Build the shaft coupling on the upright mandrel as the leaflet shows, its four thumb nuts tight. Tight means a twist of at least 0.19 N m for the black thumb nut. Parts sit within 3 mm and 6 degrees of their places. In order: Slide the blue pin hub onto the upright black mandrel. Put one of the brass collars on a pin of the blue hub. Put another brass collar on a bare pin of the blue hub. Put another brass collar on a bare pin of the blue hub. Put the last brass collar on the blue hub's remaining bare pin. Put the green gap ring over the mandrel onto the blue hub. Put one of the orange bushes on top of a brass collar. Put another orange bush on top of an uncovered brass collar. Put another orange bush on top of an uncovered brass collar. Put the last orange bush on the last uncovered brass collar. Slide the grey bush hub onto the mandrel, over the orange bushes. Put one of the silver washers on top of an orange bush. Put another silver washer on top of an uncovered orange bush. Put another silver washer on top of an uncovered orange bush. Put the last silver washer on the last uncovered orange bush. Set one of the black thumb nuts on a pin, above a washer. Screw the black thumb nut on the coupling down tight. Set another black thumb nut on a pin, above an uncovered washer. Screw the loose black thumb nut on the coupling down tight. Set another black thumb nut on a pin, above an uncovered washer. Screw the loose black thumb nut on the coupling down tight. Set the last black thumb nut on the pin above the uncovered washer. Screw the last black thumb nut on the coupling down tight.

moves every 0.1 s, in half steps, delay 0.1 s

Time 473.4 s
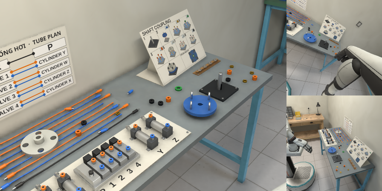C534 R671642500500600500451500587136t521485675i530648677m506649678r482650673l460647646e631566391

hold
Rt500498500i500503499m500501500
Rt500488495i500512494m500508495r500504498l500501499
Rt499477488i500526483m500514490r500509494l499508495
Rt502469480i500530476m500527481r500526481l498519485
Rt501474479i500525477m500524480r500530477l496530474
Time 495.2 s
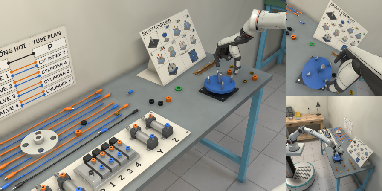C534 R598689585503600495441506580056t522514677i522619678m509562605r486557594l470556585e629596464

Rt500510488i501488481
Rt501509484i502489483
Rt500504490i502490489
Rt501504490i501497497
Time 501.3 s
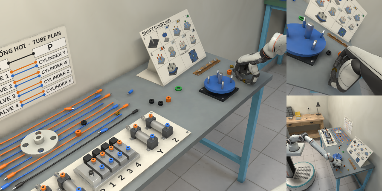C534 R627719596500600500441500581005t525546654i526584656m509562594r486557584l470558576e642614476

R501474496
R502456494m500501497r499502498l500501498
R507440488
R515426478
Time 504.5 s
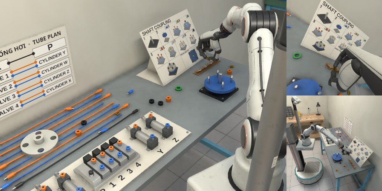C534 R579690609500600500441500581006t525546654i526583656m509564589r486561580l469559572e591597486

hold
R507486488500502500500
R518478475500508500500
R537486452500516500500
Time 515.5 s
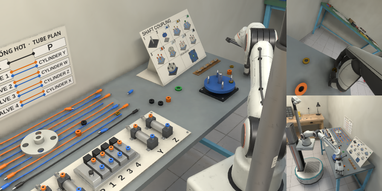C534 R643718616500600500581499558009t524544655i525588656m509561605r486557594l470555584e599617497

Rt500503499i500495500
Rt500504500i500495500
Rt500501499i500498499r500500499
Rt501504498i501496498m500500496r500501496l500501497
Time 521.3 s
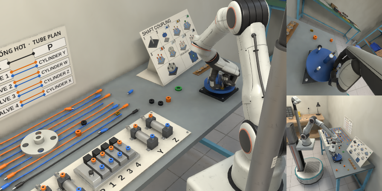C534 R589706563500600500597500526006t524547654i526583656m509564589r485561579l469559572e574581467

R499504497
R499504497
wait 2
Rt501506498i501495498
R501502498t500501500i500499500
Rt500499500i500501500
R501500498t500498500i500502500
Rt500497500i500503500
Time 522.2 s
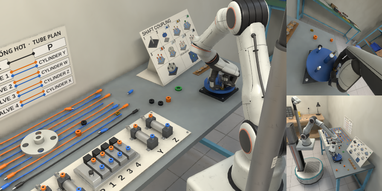C534 R589706563500600500596500526007t524546655i526584656m509564589r485561579l469559572e574581467

R501496496t500497500i499503500
R500480496t499492500i498510500m500500503r500499502l500499502
R501460498t500495500m500498510r500497509l501497508
R501432503502500501500t500497500i499506501m499498512r500498506l500499506
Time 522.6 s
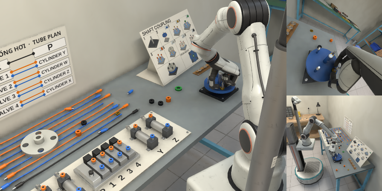C534 R589702563500600500596500526018t524539654i524593656m509563593r486559582l469558575e574580465

R505414508504500501500m499498511r501496506l500499503
R518418532507500503500m500500507r500497505l501498504
R530442558509500503500r500498505
R539482579511500504500m500501502l501499505
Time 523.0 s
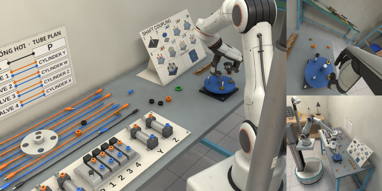C534 R593686570498600505597500526018t524539654i524594657m509561604r486556591l470555582e576577461

R542510588514500503500r500501502
R543524591516500504500r500501502
R543524591518500504500
R545526591518500503500
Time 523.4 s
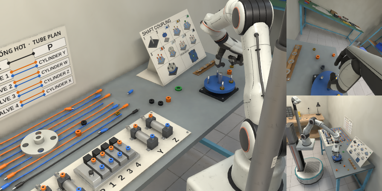C534 R601689588495599513596501526018t524539654i524594657m509562605r486557593l470555584e579583470

R543526591518500503500
R543526591518500504500
R544524589518500503500
R543526591518500503500
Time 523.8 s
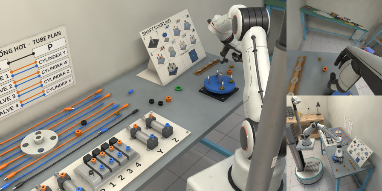C534 R610695609492597524596501527018t524539654i524594657m509562605r486557593l470555584e583593483

R540532587516500504500
R535548573514500503500
R528562557515500501500
R516558532
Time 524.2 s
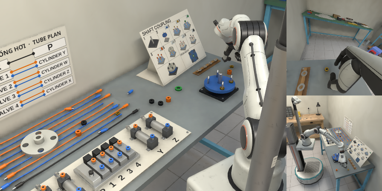C534 R619704627490594532596501527018t524539654i524594657m509562605r486557593l470555584e587609494

R504542512
R499520502504502500500
R499506497
hold
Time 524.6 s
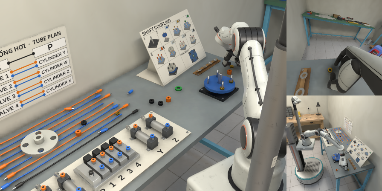C534 R620712631490593535596500526018t524539654i524594657m509562605r486557593l470555584e588616498

hold
hold
R500504513
R501510526
R500522523502498501500
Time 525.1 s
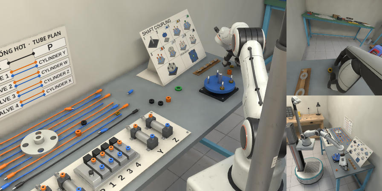C534 R620712632490593536596500526018t524539654i524594657m509562605r486557593l470555584e588618499

R501528513
R500524504503500499500
R500514500
R499506497
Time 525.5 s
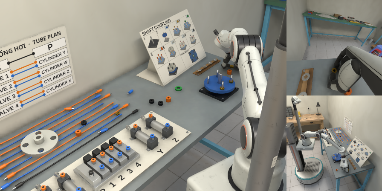C534 R621718636490593536596500527018t524539654i524594657m509562605r486557593l470555584e589625502

hold
hold
Rt500505500i500495500
hold
hold
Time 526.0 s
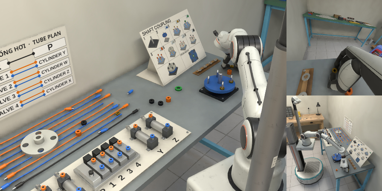C534 R621718636490592537596499527015t525541654i524592656m509562605r486557593l470555584e589625502

Ri501496500
Ri500496501
Rt499502501i500496501
Rt499503501i500496501
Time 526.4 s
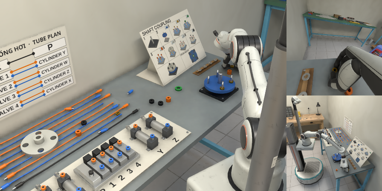C534 R621718636490592537596500527009t525544654i525587656m509562605r486557593l470555584e589625502

Rt500504500i501495500
Rt500504500i501495500
Rt500500499i500498499
Rt500504498i500496497m500500498r500501498l501501498
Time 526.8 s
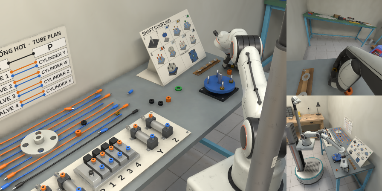C534 R621718636490592537596500527006t525546655i526584657m509562605r486557593l470555584e589625502

Rt500508497i501492496m500500495r500500496l501501496
Rt501510497i502491496r500500496
Ri502490496m500500495r500500496l501501496
Rt501510497m500500496r500500496l501501497
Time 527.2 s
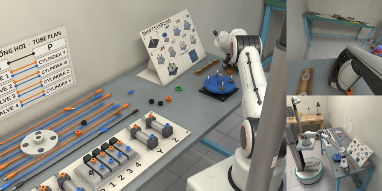C534 R620719636490593537596500527005t525546654i526583656m509562600r486557589l470556581e589625502

Rm500500496r500501496l501501497
Rm500500496r500501496l500501497
R499498497m500500496r500501496l500500497
R499488497m500500496r500501496l500501497
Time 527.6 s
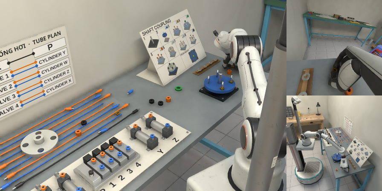C534 R620718636490593537596500527005t525546654i526583657m509562595r486558585l470558577e589625502

R498472495500492500500t500510496m500500496r499501496l500501497
R495454490500480500500t500511496i501490496m500501497
R494448481500470500500t500510496i501491496m500501497r499502498l500501498
R486454474500466500500i502490495m500502498
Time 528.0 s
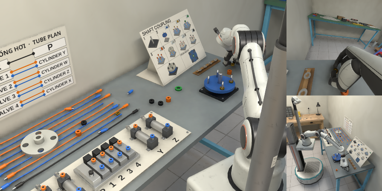C534 R619711634486593535592499540004t524548655i526582657m509563590r486559580l469559573e590616498

R480468467500464500500r500502499
R479476464499462502500t501511495r500502499
R481482465499464502500
R480486467499464502500
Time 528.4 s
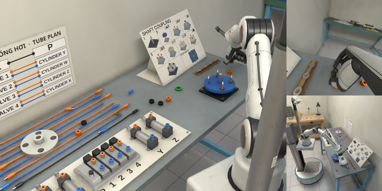C534 R614706627477593529577500563004t524548655i526582657m509564589r486561579l469560572e593604491

R480488469499466502500
R484488473501470503500
R485490477501474503500
R485492477499474502500
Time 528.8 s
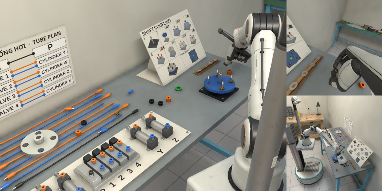C534 R610704621471593523561500579004t524548655i526582657m509564589r486561579l469560572e595599487

R485490477499474502500
R485490477499474502500
R484490475499470502500
R480488473499466502500
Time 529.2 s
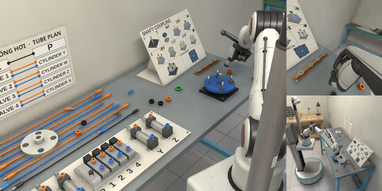C534 R607703617467593517546500589004t524548655i526582657m509564589r486561579l469560572e597597485

R476486472501464503500
R477486470501462503500
R478488468499462502500
R475486469499462502500
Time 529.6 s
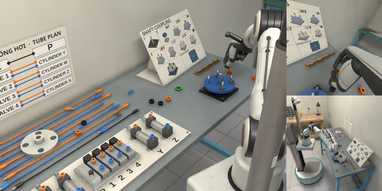C534 R602700610464593506517500598004t524548655i526582657m509564589r486561579l469560572e600596483

R476486468499462502500
R476486468499462502500t502511495i501490495
R474488467499462504500
R471488464499462504500
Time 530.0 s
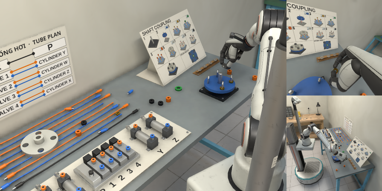C534 R597698603464593497492500600004t524548655i526582657m509564589r486561579l469560572e601596482

R472486462499462502500
R468484458499462502500
R468484458499468502500
R472486462497476501500
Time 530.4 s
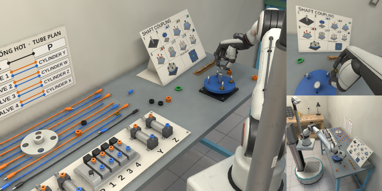C534 R591695595466593488465500594004t525548655i526582657m509564589r486561579l469560572e602596483

R481490472497486503500
R490494486
R496498494499498502500t502509496i502492496
Rt501506497i501495497
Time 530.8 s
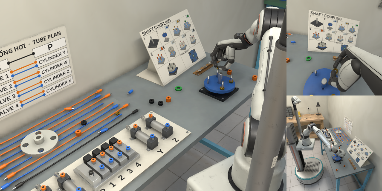C534 R588694590466593484457500590004t525548655i526582657m509564589r486561579l469560572e601595482

R499498497t501505498i501496498
hold
hold
hold
R498496495
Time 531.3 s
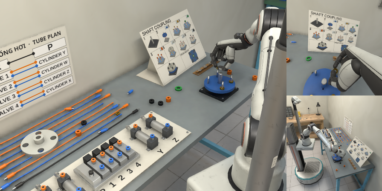C534 R588694590466593484457500590004t526548655i526582657m509564589r486561579l469560572e601595482

R496496492
R495498492
R498504495
R499508497
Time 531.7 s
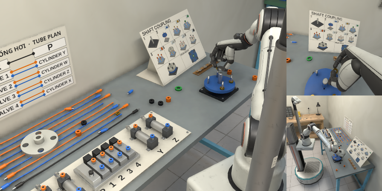C534 R587695589466593484457500590004t526548655i526582657m509564589r486561579l469560572e601595481

R501510498
R499508497
R499508497
R499508497
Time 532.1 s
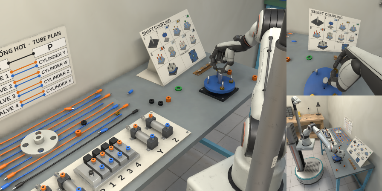C534 R587697590466593484457500590004t526548655i526582657m509564589r486561579l469560572e601595482

R499510497
R499510497
R500508496
R501508496i500496499
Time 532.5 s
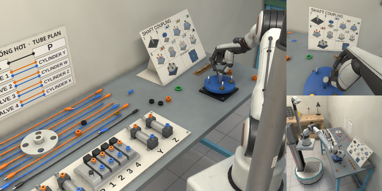C534 R587699590466593484457500590000t526550654i526580656m509564589r486561579l469560572e601596483

R501510498t499503499
R501510498i500497499
R501508498i501497499
R501508498t499502500
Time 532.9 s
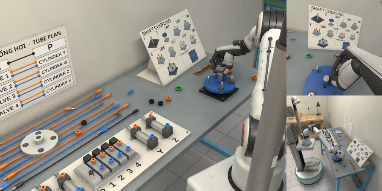C534 R587702589466593484457500590000t526553653i526577655m509564589r486561579l469560572e602597484

R501510498i500499500m500500501r500500501l500500501
R501510498i500499500m500499502r500499502l501499502
R501508498t498501502i499504502m500498515r500496513l501496511
R501508498i499505502
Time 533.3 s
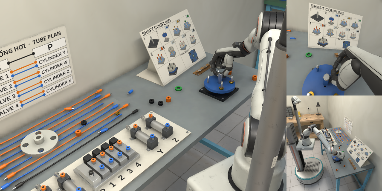C534 R587705590466593484457500590000t526553654i527576655m509563593r486559583l469558576e602598484

Rt497501501m500499511
R499500497i500501500r500500503
Rm500500502r500500502l501500502
hold
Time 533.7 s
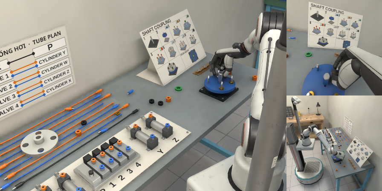C534 R587705589466593484457500590000t525554655i526580657m509561604r486557593l470555584e602598484

R501498498
hold
Rt498501500
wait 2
R501478498t497496500i499503500
R497456497t497489501i498509500
R488430493501498498500t498482500i498513499
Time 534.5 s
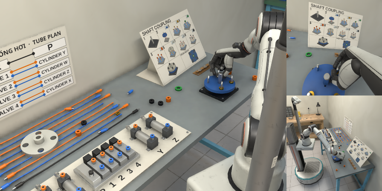C534 R587702589466593484457500590000t523552655i526582657m509562605r486557594l470555585e601596483

R469420486501494498500t501486501i499511500
R440438473502490494500t502495499
R414468462503486493500
R397490455505484493500
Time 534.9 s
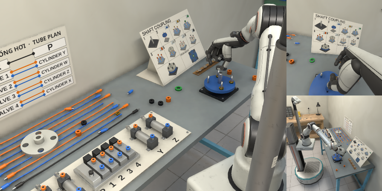C534 R581690587469594484454500589020t523537656i524594657m509562605r486557594l470555585e597590478

R399500456504484495500
R400506454504484495500
R399506456505484493500
R401506457505484493500
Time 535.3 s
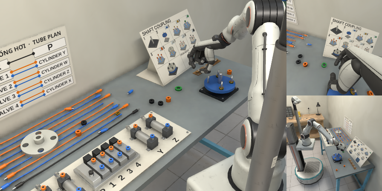C534 R556690577477596484442500582018t524538655i524594657m509562605r486557594l470555585e586582470

R399506456505482493500
R400506454507482494500
R402506455507482494500
R402506455507482494500
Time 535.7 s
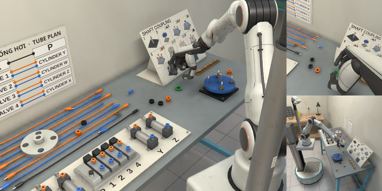C534 R536692569484597485433500574018t524538655i524594657m509562605r486557594l470555585e579580466

R403506457508482495500
R402506455508482495500
R403506456508482495500
R402508455508482496500
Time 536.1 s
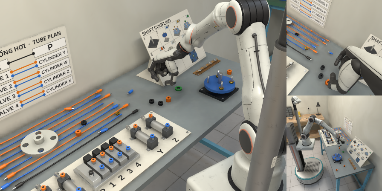C534 R515694560491599489423500564018t524538655i524594657m509562605r486557594l470555585e571578463

R402508455508484496500
R402506455508484496500
R402508455508484496500
R403512456507486498500
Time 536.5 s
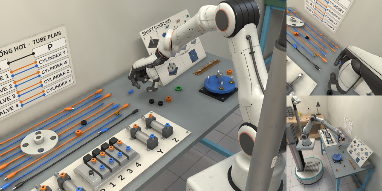C534 R493696550497600494416501554018t524538655i524594657m509562605r486557594l470555585e563579460

R407518457507486498500
R416532462506486500500
R432546470504490500500
R460548481
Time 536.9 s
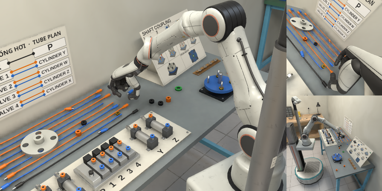C534 R470702541501600499410501543018t524539655i524594657m509562605r486557594l470555585e552583461

R484538492501498503500
R498520499
hold
hold
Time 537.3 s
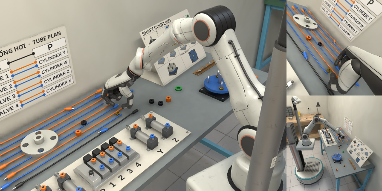C534 R466710539501600500409501541018t524539655i524594657m509562605r486557594l470555585e549585463

hold
hold
R503498499
R501500498
R496512494
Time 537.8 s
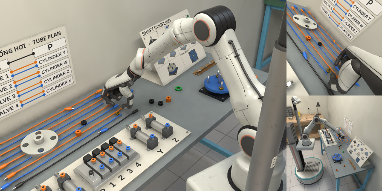C534 R466709539500600500409500541018t524539655i524594657m509562605r486557594l470555585e549585463

R491524490
R493534491502500501500
R496534492
R500528496
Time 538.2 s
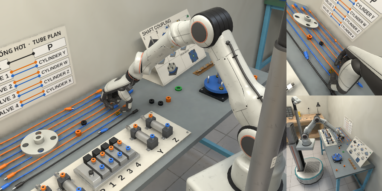C534 R464716538500600500409500541018t524539655i524594657m509562605r486557594l470555585e547588464

R501516498
R503506499
hold
hold
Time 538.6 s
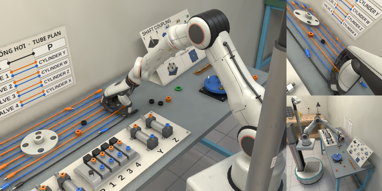C534 R464718537500600500409500541018t524539655i525594656m509562605r486557594l470555585e546589465

R503502499t501509500i500495501
hold
hold
Rt500501500i501495500
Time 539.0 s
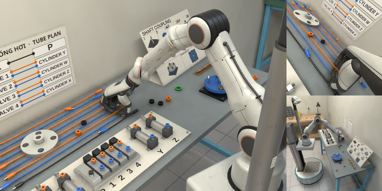C534 R464718538499600501409499542009t525546655i525590657m509562605r486557594l470555585e546589465

Ri501495500
Rt499500500i501495500
Rt500503500i500496501
Rt500500499i500499500
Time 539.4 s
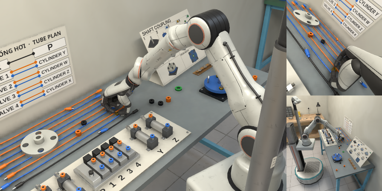C534 R464719538500600500409499542006t524546655i526586656m509562605r486557594l470555585e546589465

Rt501504497i500496498m500500497r500500497l500501497
Rt501508496i501493496m500500495r500500496l501500496
Rt501509496i501492496r500500496l501500496
Rt501510497i502491497m500500495r500500496l501501496
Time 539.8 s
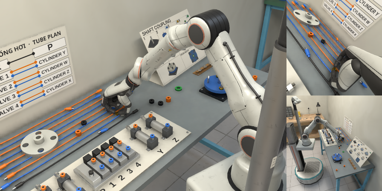C534 R464719537500600500409499541005t525547654i525585655m509562601r486557591l470556582e546589465

Rm500500496r500500496l501501496
Rm500500496r500501496
Ri501491496m500500496r500501496l500501497
R503496499m500500496r500501496l500501497
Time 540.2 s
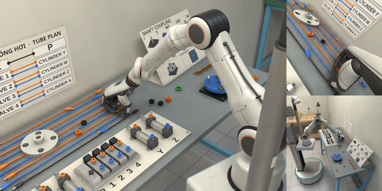C534 R464719538500600500409500542004t525548654i526584656m509562596r486557586l471557577e546589465

R503486499m500500496r499501496l500501497
R508468501500502500500m500501496r499501496l500501497
R519450507500504500500
R538442518500506500500m500502498r500502498l500501498
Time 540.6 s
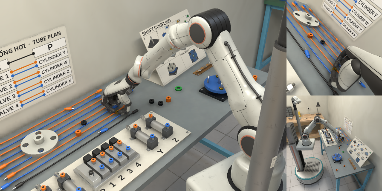C534 R464716538500600500409500542004t525548655i525584656m509562592r486558582l470558574e547587464

R559442530500510500500
R575446540500512500500
R584452544498512499500m500500499r499502499
R588460543498514499500
